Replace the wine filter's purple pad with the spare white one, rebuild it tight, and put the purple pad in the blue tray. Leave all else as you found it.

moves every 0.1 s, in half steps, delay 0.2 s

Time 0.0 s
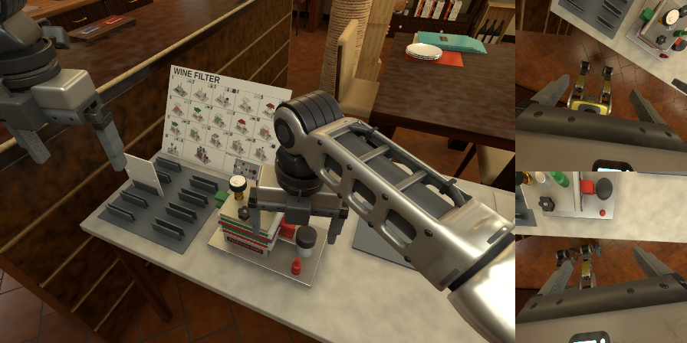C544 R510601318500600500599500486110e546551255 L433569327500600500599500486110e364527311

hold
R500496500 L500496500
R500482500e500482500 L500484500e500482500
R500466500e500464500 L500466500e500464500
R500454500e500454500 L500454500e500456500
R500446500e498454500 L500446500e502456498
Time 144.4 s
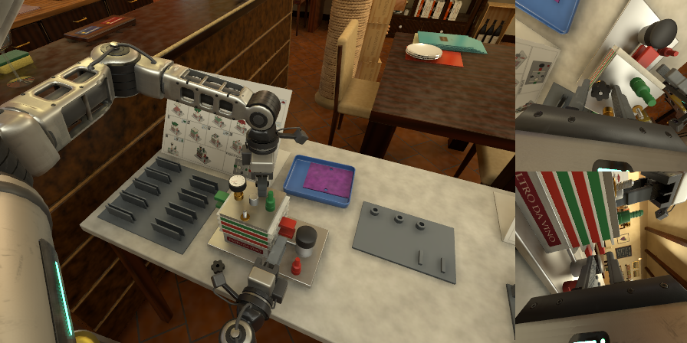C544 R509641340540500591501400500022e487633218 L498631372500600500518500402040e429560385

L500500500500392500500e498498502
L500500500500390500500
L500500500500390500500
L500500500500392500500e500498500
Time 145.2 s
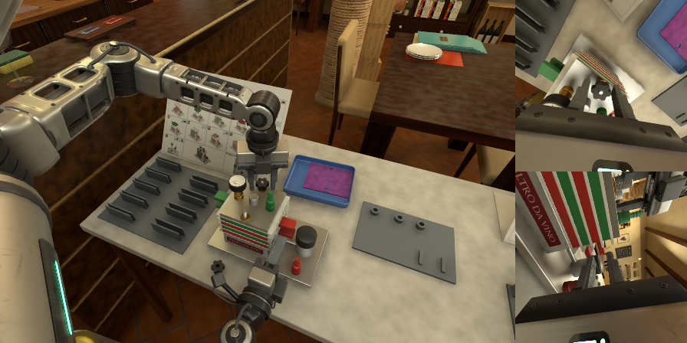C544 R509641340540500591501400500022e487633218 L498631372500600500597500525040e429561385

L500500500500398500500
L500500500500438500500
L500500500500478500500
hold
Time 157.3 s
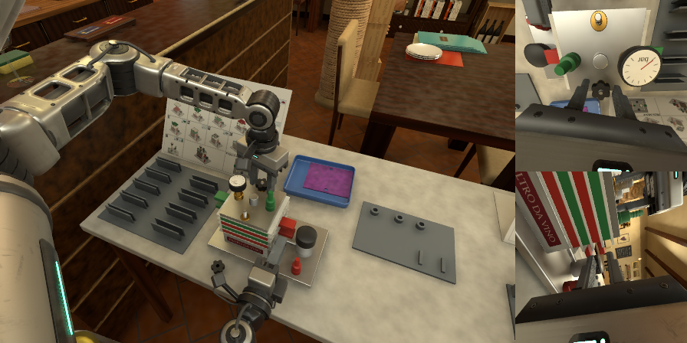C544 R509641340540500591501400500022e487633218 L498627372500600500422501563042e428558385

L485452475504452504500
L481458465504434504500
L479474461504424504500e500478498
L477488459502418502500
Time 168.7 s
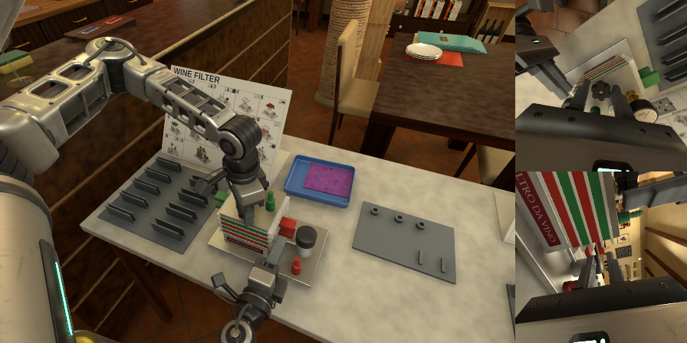C544 R509641340540500591501400500022e487633218 L488630350500600500442500582040e427558385

L500500500500392500500
L500500500500390500500e500498500
L500500500500390500500
L500500500500392500500
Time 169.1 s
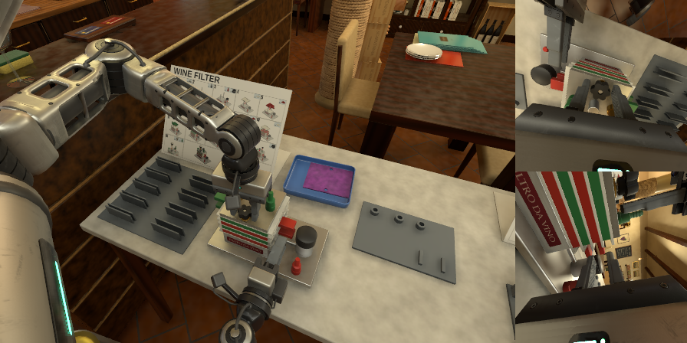C544 R509641340540500591501400500022e487633218 L488630350501600500401501513040e427559385

L500500500500392500500
L500500500500390500500e500500500
L500500500500390500500
L502500500500390500500
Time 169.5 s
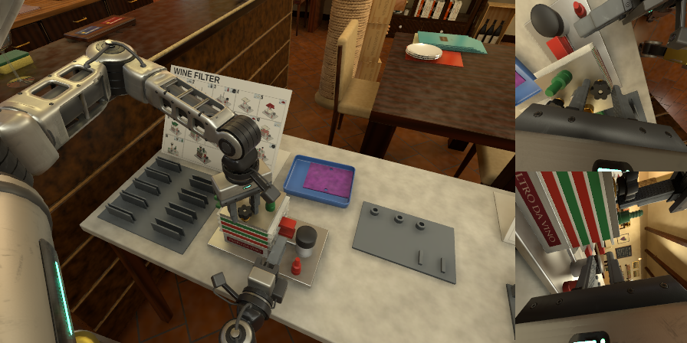C544 R509641340540500591501400500022e487633218 L488630350500600501423501436040e427559385

L500500500498390500500e500502500
L500500500500392498500
L500500500500392500500
L500500500500390500500
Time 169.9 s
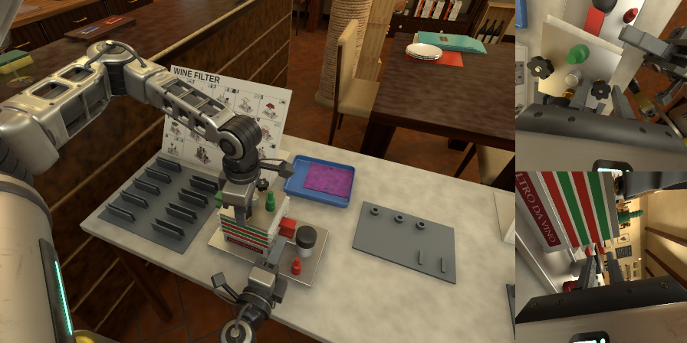C544 R509641340540500591501400500022e487633218 L488630350500600501494501400040e427560385

L500500500500390500500e498500502
L500500500500392498500
L500500500500392498500
L500502500498390500500e500502500
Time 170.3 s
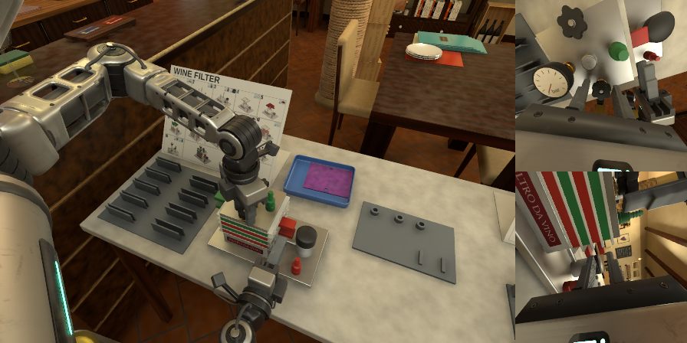C544 R509641340540500591501400500022e487633218 L488630350500600501569500428040e427561385

L500500500498390500500
L500500500500390500500
L500500500500392500500
L500500500500392500500e500502500
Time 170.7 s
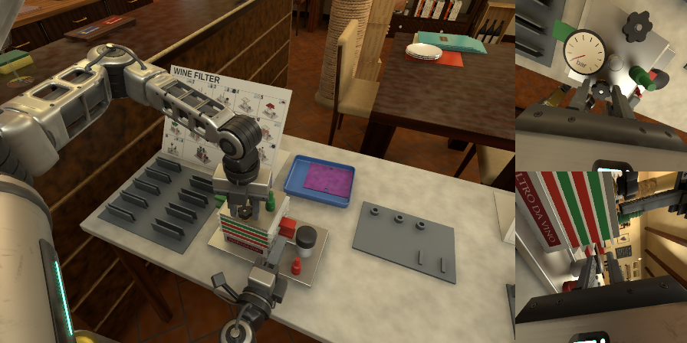C544 R509641340540500591501400500022e487633218 L488630350500600500600500502040e426562385

L500500500500398500500
L500500500500436500500
hold
L500500500502496498500
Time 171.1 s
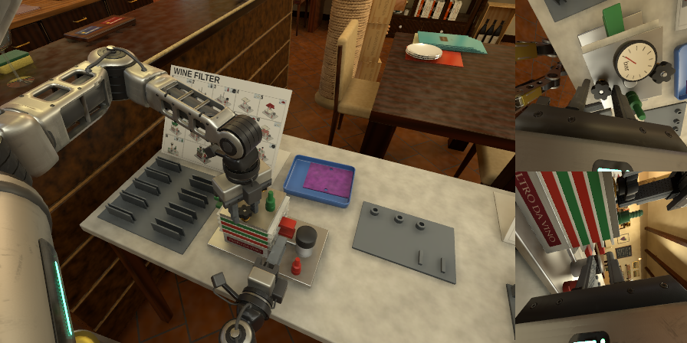C544 R509641340540500591501400500022e487633218 L488630350500600500577500564040e426563385

L500500500500500500460
L500500500500500500500
hold
hold
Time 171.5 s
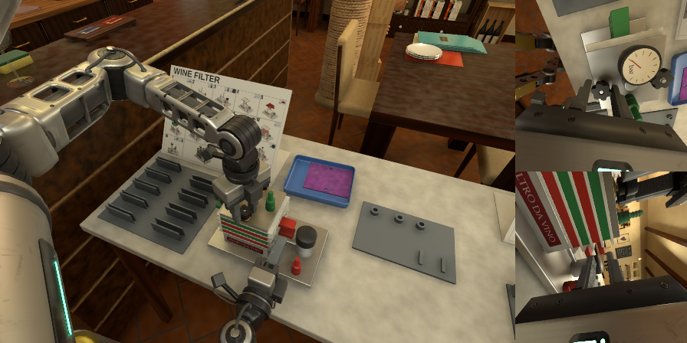C544 R509641340540500591501400500022e487633218 L488630350500600500575500566032e426563385

L500500500500508500500
L500500500500546500500
L500500500500588500500e502492500
L500500500500606500500
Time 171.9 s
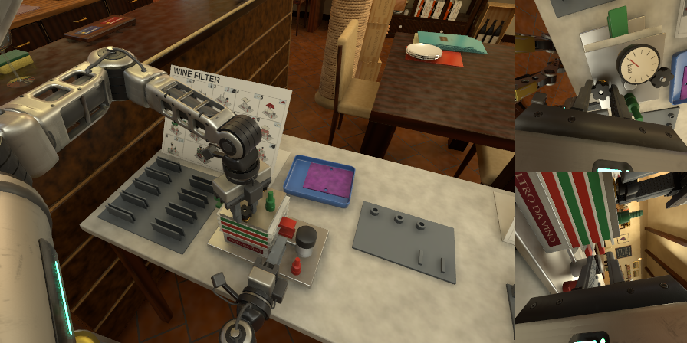C544 R509641340540500591501400500022e487633218 L488630350500600500584500554031e426563385

L500500500500608500500
L500500500500608500500
L498500500500610500500e502492500
L498500500500610500500
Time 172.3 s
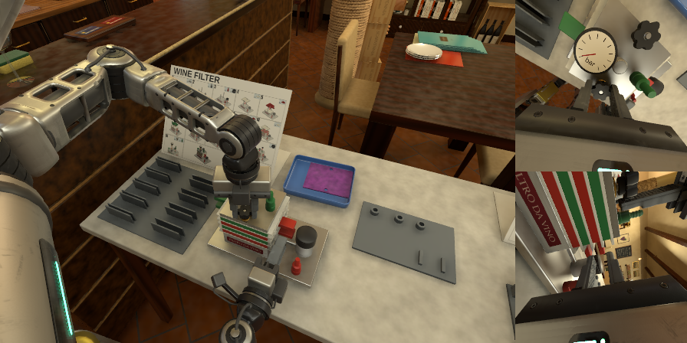C544 R509641340540500591501400500022e487633218 L488630350500600500597500477031e426562385

L498500500502610500500
L498500500502610500500
L498500500500610502500e504492500
L498500500502608502500
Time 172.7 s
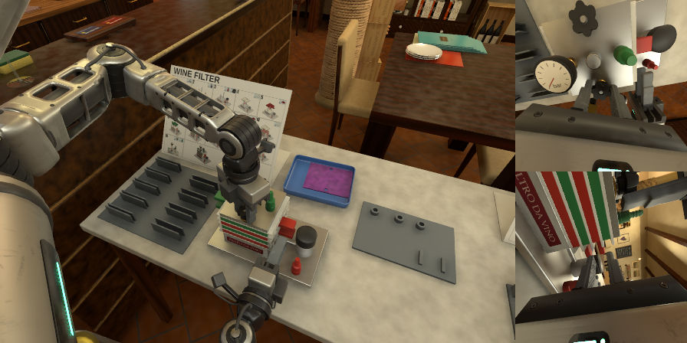C544 R509641340540500591501400500022e487634218 L488630350501600500549500413031e426561385

L498500500502608500500
L498500500502610502500
L498500500502610502500e502492500
L498500500502610500500
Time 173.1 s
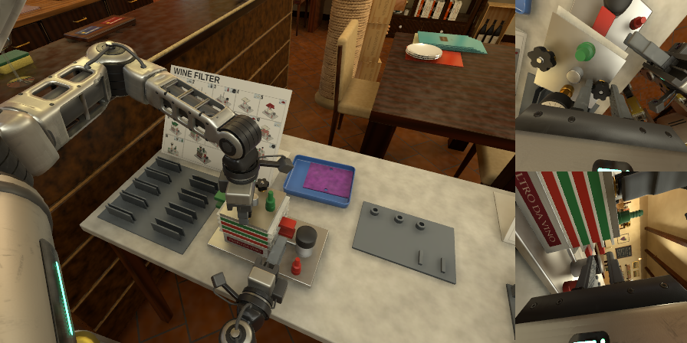C544 R509641340540500591501400500022e487633218 L488630350500600500469500405031e427560385

L498500500502610500500
L498500500502608500500
L498500502502608500500e504492498
L498500502502610500500
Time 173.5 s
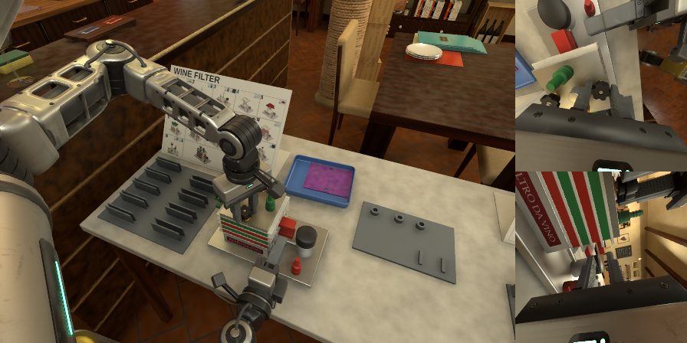C544 R509641340540500591501400500022e487633218 L488630350500600500410500457031e427560385

L498500502502610500500
L498500502502610500500
L500500502502610500500e500496500
L500500502502608500500
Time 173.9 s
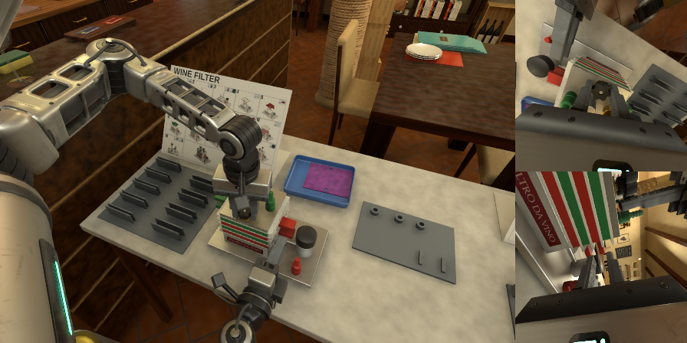C544 R509641340540500591501400500022e487633218 L488630350500600500407500538031e427559385

L500500500502608500500e502492500
L500500500500610500500
L500500500500610500500
L500500500500610500500
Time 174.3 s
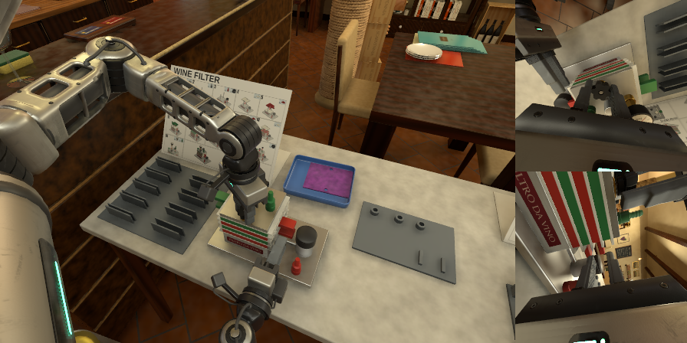C544 R509641340540500591501400500022e487633218 L488630350500600500464500593031e427558385

L500500500500602500500e504494498
L500500500500564500500
hold
L500500500500504500500
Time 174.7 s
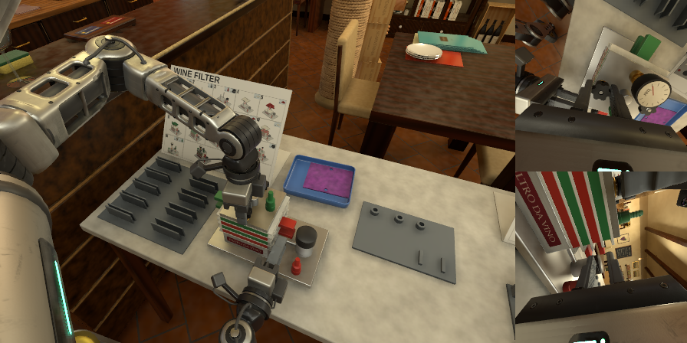C544 R509641340540500591501400500022e487633218 L488630350500600500531500595031e427557385

hold
hold
L500500500500500500510
L500500500500500500509
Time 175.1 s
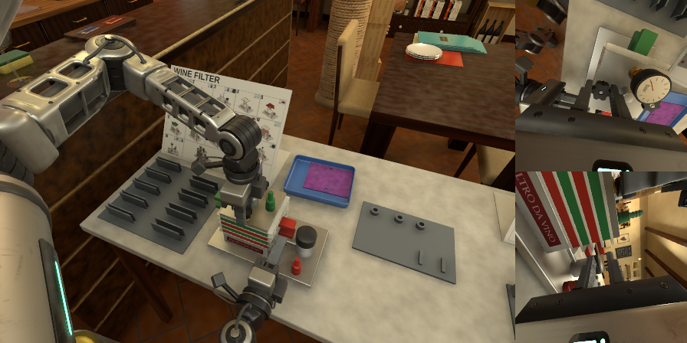C544 R509641340540500591501400500022e487633218 L488630350500600500533500594031e427557385

hold
hold
L500500500500492500500
L500500500500454500500
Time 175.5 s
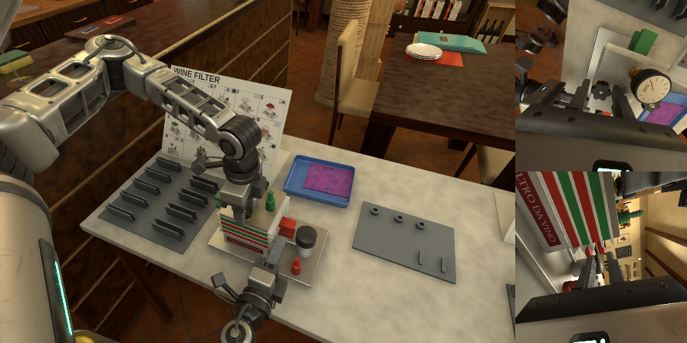C544 R509641340540500591501400500022e487633218 L488630350500600500533500594040e427557385

L500500500500412500500
L500500500500394500500e500500500
L500500500500392500500
L500500500500392500500
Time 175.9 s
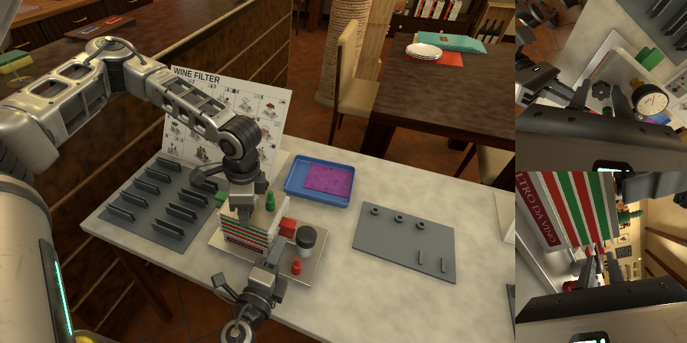C544 R509641340540500591501400500022e487633218 L488630350500600500480500598040e427558385

L500502500500390500500
L500500500502390500500e500498500
L500500500500390500500
L500500500500392500500
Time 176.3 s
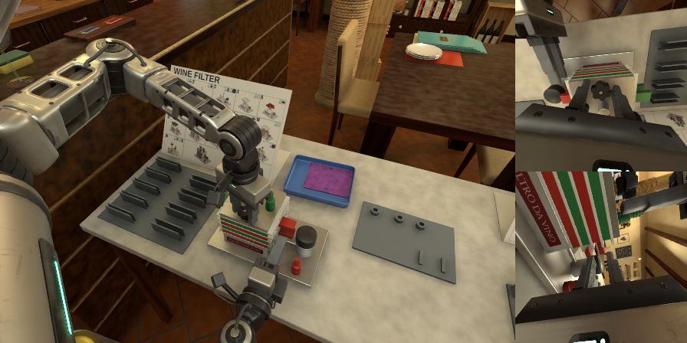C544 R509641340540500591501400500022e487633218 L488630350500600500414500552040e427559385

L500500502500392500500
L500500500500390500500e500498500
L500500500500390500500
L500500500500392500500
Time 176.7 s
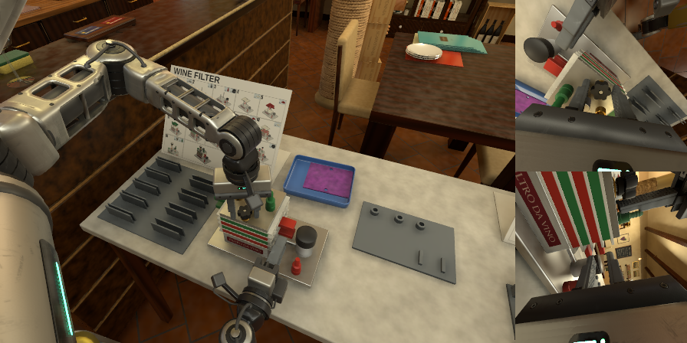C544 R509641340540500591501400500022e487634218 L488630350500600500404500472040e427559385

L500500500500390500500
L500500500500390500500e500500500
L500500500500390500500
L500500500500392498500
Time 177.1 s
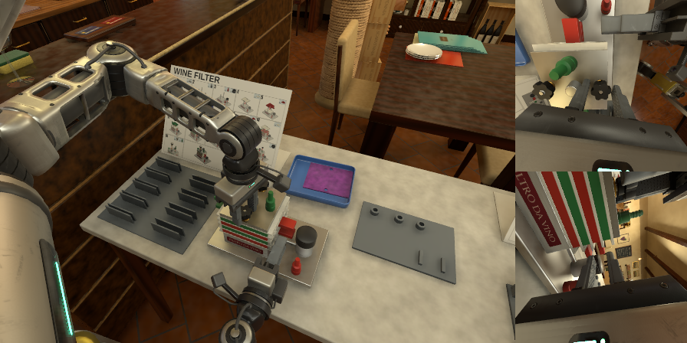C544 R509641340540500591501400500022e487633218 L488630350500600500455500411040e427560385

L500500500500392498500
L498500500500390500500e502500500
L500500500500390500500
L502500500500392500500
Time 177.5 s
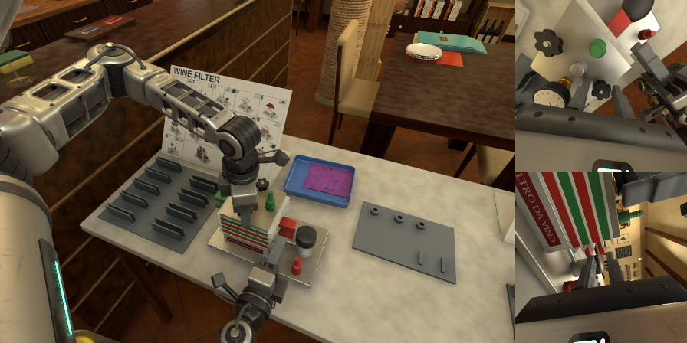C544 R509641340540500592501400500022e487633218 L488630350500600501535500406040e427561385

L500500500498392500500
L500500500500390498500e500498500
L498500500500390500500
L500500500500392500500
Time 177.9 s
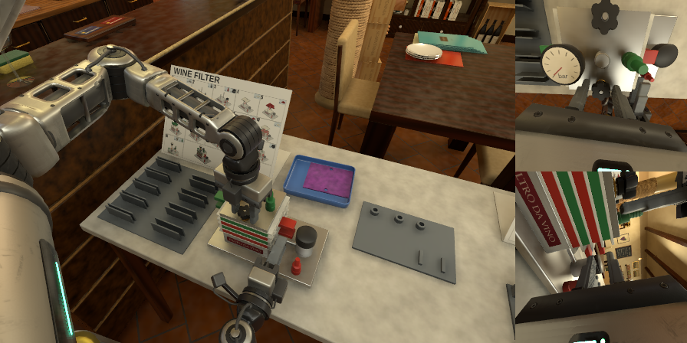C544 R509641340540500591501400500022e487633218 L488630350500600501592500462040e427562385

L500500500500390498500
L500500500500390498500e498504500
L500500500500398500500
L500500500500436500500
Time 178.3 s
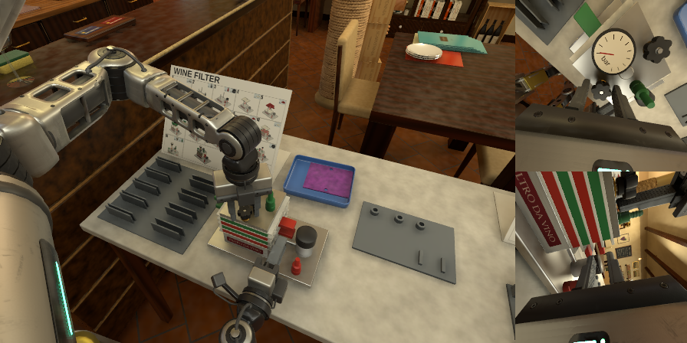C544 R509641340540500591501400500022e487633218 L488630350500600501591499542040e426563385

hold
L500500500
L500500500500500500460
hold
